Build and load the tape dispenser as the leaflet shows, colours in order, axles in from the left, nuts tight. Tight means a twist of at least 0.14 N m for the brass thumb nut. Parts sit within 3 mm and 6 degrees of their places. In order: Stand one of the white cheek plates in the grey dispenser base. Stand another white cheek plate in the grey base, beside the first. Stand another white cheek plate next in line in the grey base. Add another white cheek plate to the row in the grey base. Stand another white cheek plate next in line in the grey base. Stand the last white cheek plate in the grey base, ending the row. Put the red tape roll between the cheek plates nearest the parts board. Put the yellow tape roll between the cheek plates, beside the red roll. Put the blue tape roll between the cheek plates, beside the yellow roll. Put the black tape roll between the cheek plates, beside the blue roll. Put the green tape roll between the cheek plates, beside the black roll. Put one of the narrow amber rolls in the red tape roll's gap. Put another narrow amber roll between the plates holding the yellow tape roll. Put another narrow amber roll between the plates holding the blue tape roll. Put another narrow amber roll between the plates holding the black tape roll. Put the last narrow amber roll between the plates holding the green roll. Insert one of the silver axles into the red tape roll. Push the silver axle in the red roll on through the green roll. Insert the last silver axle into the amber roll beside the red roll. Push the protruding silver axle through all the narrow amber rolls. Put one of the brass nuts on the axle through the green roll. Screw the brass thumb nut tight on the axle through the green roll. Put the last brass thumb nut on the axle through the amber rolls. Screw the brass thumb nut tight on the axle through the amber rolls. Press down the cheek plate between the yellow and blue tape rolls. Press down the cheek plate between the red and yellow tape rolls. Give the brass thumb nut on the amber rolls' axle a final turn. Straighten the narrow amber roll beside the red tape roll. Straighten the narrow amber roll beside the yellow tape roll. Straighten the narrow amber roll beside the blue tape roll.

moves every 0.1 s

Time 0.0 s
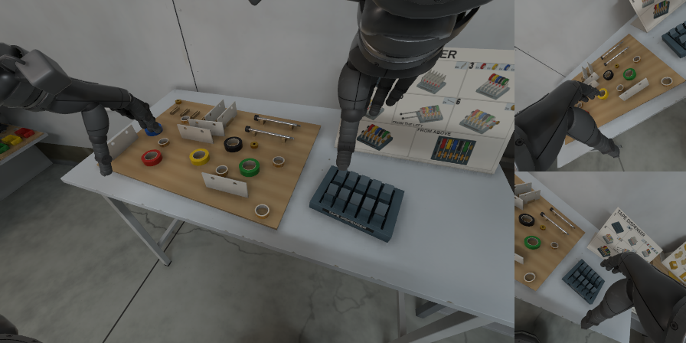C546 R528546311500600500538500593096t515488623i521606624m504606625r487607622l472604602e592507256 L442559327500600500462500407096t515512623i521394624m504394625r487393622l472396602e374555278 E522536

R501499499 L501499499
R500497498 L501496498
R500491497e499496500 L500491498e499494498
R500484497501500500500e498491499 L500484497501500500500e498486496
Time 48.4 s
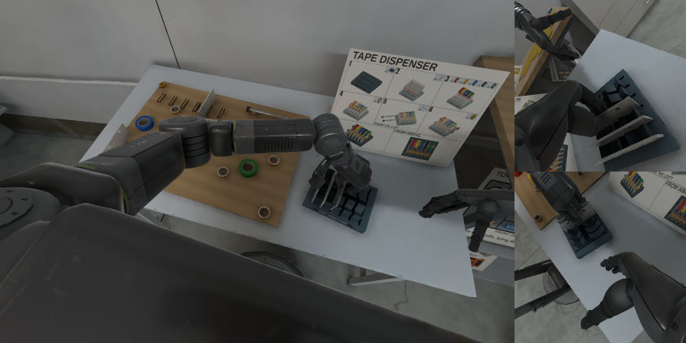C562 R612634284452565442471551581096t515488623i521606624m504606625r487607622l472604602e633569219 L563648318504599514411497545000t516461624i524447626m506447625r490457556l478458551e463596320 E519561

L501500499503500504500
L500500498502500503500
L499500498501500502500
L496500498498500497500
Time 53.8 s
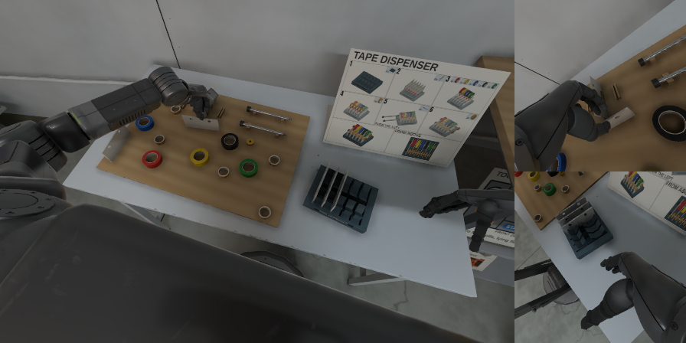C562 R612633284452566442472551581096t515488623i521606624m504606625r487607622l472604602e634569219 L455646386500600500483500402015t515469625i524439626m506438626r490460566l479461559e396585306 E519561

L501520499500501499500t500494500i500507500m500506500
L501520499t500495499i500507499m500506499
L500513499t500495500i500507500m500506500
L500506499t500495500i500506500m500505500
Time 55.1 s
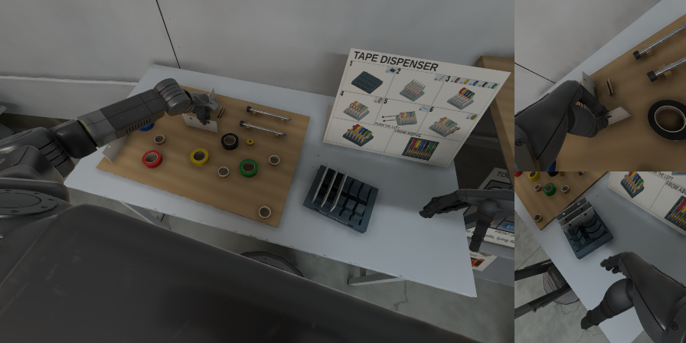C562 R612633284452566442472551581096t515488623i521606624m504606625r487607622l472604602e634569219 L456653385500600500482500402000t514463624i524451625m507448625r490460560l479460555e398588305 E519561

L499486500t504483494r500499497l500500498
L500473500
L501461499r500499498l500499498
L507457494500503500500
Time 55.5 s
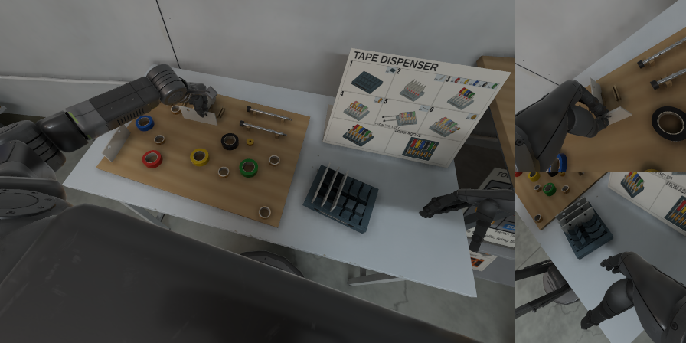C562 R612633284452566442472551581096t515488623i521606624m504606625r487607622l472604602e634569219 L456641385500600500481500402000t514463624i524451625m507448625r490459558l478460553e396585305 E519561

L519463487500509500500e494485504
L535477476500517501500t504482494r500499499l500499499
L549489467501524501500
L559496460501529500500
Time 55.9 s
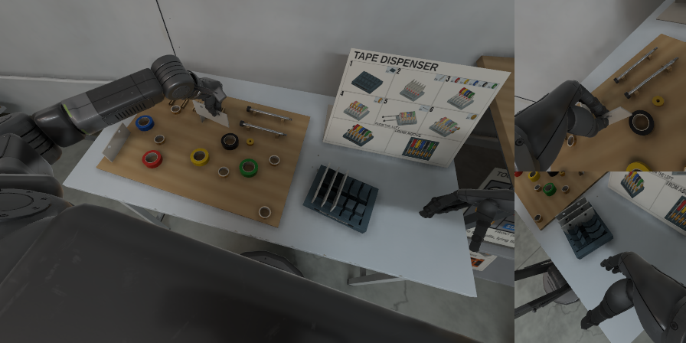C562 R612633284452566442471551581096t515488623i521606624m504606625r487607622l472604602e634569219 L472632374500600501456501410000t514463625i524451625m507448625r490458557l478459551e395582307 E519561

L561498459501530500500r499499499
L562499459500530500500
L560499460500529500500
L561498459501530500500e530510517
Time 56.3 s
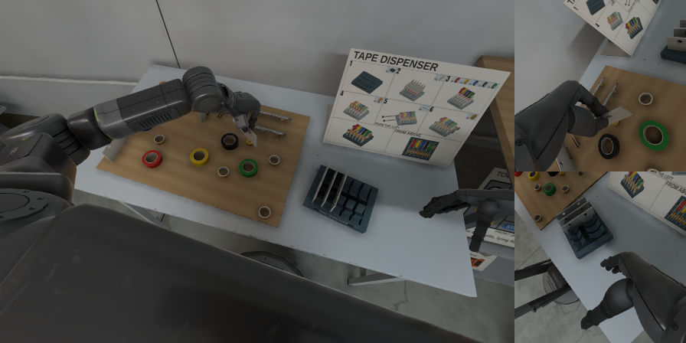C562 R612633284452566442471551581096t515488623i521606624m504606625r487607622l472604602e634569219 L497632357500600502422501437000t514463625i524451625m507448625r489458556l478458551e404587312 E519561

L561499459501530500500e534509518
L561498459500530500500
L560499459500529500500
L560498458501530500500
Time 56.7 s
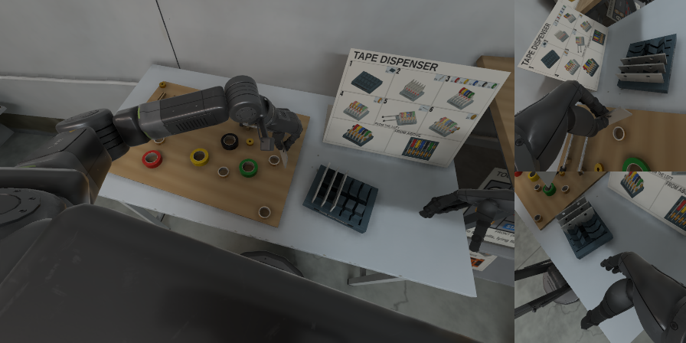C562 R612633284452566442471551581096t515488623i521606624m504606625r487607622l472604602e634569219 L523632340500600503403501475000t514463625i524451625m507448625r489458556l478458551e420591319 E519561

L560498459501530500500
L561498459501530500500
L560498459500529500500
L558499460500529500500
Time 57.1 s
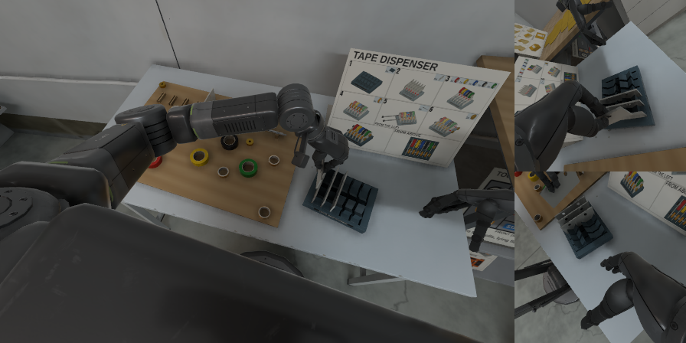C562 R612633284452566442471551581096t515488623i521606624m504606625r487607622l472604602e634569219 L548632323501600504402500518000t514463625i524451625m507448625r489458556l478458551e444593324 E519561

L557499460501528500500t505482493
L546505468501523500500
L530515478500515499500
L513519490500508499500
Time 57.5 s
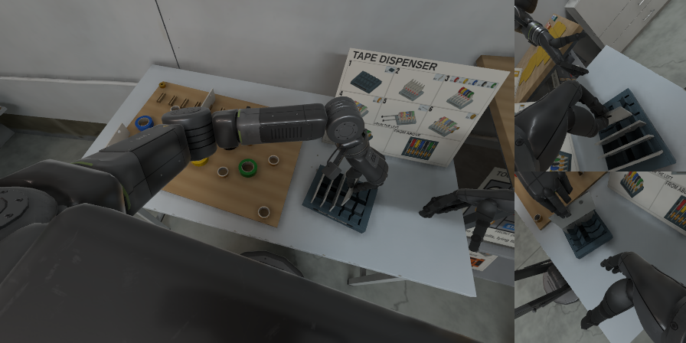C562 R612634284452565442471551581096t515488623i521606624m504606625r487607622l472604602e633569219 L565636311502600504411499546000t515463624i524450625m507448625r489458556l478458551e466592322 E519561

L503518496
L499511499
hold
hold
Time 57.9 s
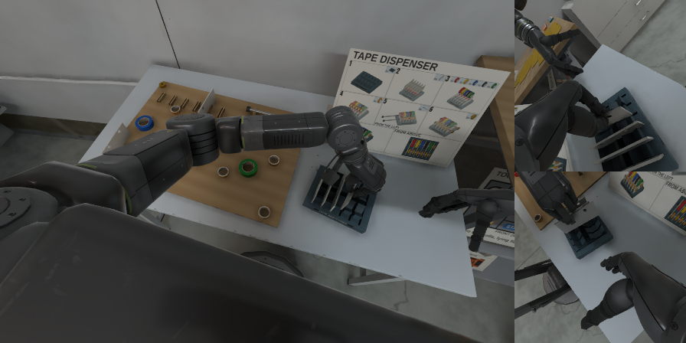C562 R612633284452566442471551581096t515488623i521606624m504606625r487607622l472604602e634569219 L566640311502600504412500547000t515463624i524450625m507448625r489458556l478458551e468594320 E519561

hold
L499500499501497499500
L499500499501494498500
L499501498501493498500
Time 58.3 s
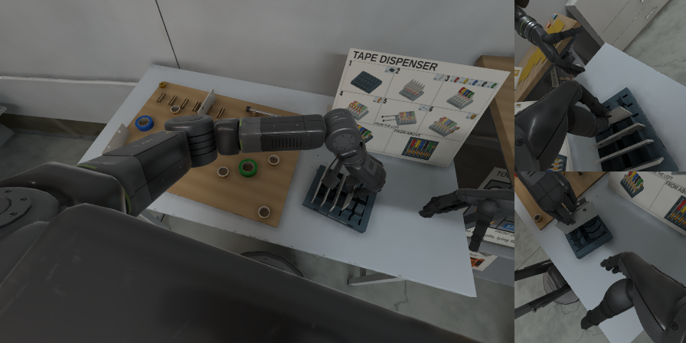C562 R612633284452566442471551581096t515488623i521606624m504606625r487607622l472604602e633569219 L566640311504600505409501543000t515463624i524450625m507448625r489458556l478458551e466595320 E519561

L500501498500493498500e497502500
L500504498
L499505500500498500500
L500505499
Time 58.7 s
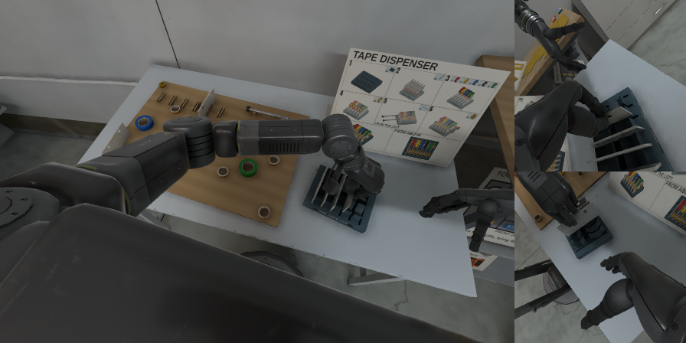C562 R612633284452566442471551581096t515488623i521606624m504606625r487607622l472604602e634569219 L567642310504600505407502538000t515463624i524450625m507448625r489458556l478458551e465596320 E519561

L500504499
L498504500t505481493i499504499
L496503501
L497503500501500500500
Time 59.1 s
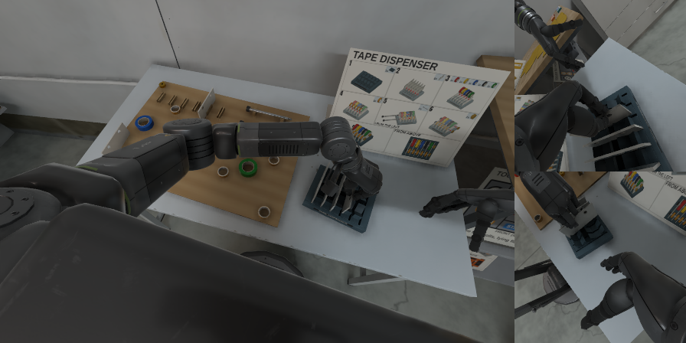C562 R612633284452566442471551581096t515488623i521606624m504606625r487607622l472604602e634569219 L566644310504600506407502538000t516462624i524449626m507448625r489458556l478458551e465597319 E519561

L499503499
L500504498i498507497
L499506499
L499506500501500499500
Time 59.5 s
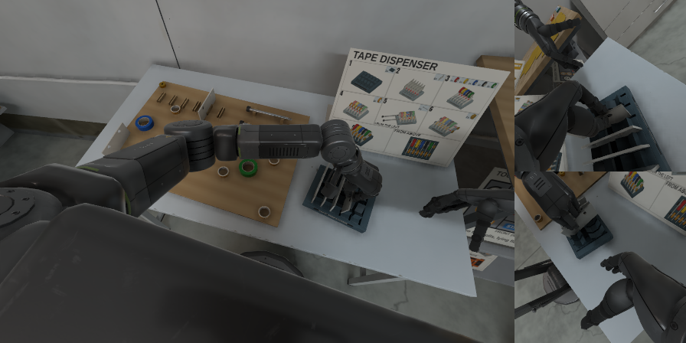C562 R612633284452566442472551581096t515488623i521606624m504606625r487607622l472604602e634569219 L567646310504600506407502538000t516462624i525449626m507448625r489458556l478458551e466597319 E519561

hold
L498503502500500500500
hold
hold
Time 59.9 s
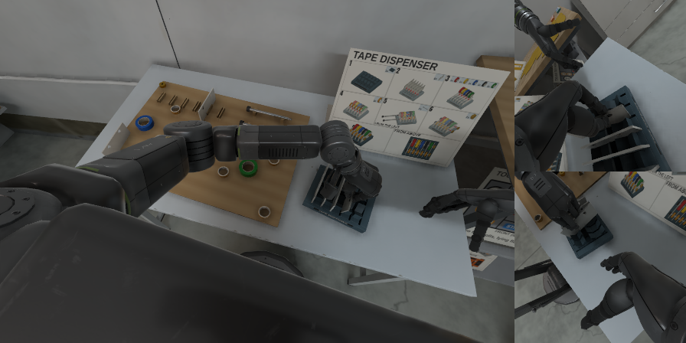C562 R612633284452566442471551581096t515488623i521606624m504606625r487607622l472604602e634569219 L567646310505600507407502538000t516462624i525449626m507448625r489458556l478458551e465598319 E519561

L499500502
L499495502
L499488502
L499483500
